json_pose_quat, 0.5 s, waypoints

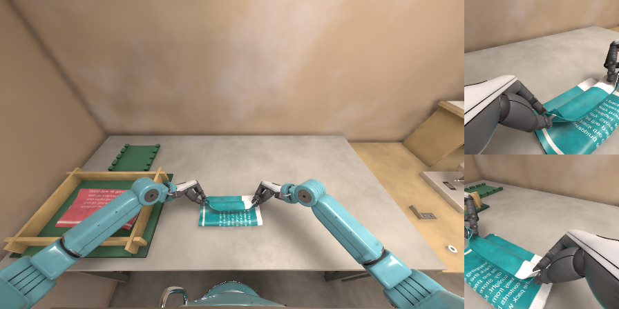R 426 -89 40, -25 57 -78, 97 18 -18, 0, tips 7 41 125, 17 50 125, 6 44 64. L 427 113 42, -25 -56 -79, -97 19 17, 0, tips 13 -40 125, 16 -54 126, 6 -45 62. Base. Head 0 46. Camera 134 0 611, 70 0 -72, 0 -100 0
{"right": {"position": [0.426, -0.089, 0.040], "rotation": [0.298, -0.624, -0.709, -0.139], "gripper": 0.000, "thumb": [0.007, 0.041, 0.125], "index": [0.017, 0.050, 0.125], "middle": [0.006, 0.044, 0.064]}, "left": {"position": [0.427, 0.113, 0.042], "rotation": [0.296, 0.621, -0.713, 0.137], "gripper": 0.000, "thumb": [0.013, -0.040, 0.125], "index": [0.016, -0.054, 0.126], "middle": [0.006, -0.045, 0.062]}, "base": [0.000, 0.000, 0.000], "head": [0.002, 0.801]}

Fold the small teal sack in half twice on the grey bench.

{"right": {"position": [0.378, -0.089, 0.082], "rotation": [0.312, -0.557, -0.752, -0.164], "thumb": [0.016, 0.057, 0.121], "index": [0.019, 0.038, 0.121]}, "left": {"position": [0.382, 0.113, 0.082], "rotation": [0.314, 0.545, -0.762, 0.156], "thumb": [0.016, -0.058, 0.119], "index": [0.019, -0.037, 0.120], "middle": [0.007, -0.044, 0.063]}, "head": [0.005, 0.800]}
